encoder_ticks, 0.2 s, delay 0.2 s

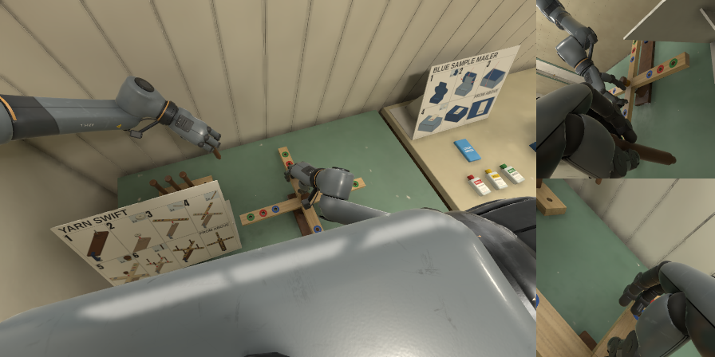R joints -15 53 -44 120 -3 -40 47, 380 -185 111, 1 2 -100, 95 33 1, 41, tips 18 25 123, 27 82 124, 6 82 124, -16 82 121. L joints 82 50 -118 77 -13 52 31, 532 72 237, 21 -30 -93, 72 69 -6, 8, tips 17 -35 123, 25 -58 124, 6 -62 124, -13 -56 121. Torso joints 858. Base. Head -14 64. Camera 112 -12 791, 42 -11 -90, -25 -97 0
1881,2654,1549,3418,2017,1592,2583,41,18,25,123,27,82,124,6,82,124,-16,82,121,2987,2614,704,2929,1901,2640,2402,8,17,-35,123,25,-58,124,6,-62,124,-13,-56,121,858,0,0,2048,1885,2778

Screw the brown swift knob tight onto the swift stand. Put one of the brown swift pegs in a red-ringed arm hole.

1878,2697,1570,3414,2056,1625,2573,65,11,0,122,27,82,124,6,82,124,-15,82,121,2987,2616,705,2930,1901,2641,2402,0,19,-53,116,25,-50,121,6,-52,119,-14,-56,121,857,0,0,2047,1885,2777
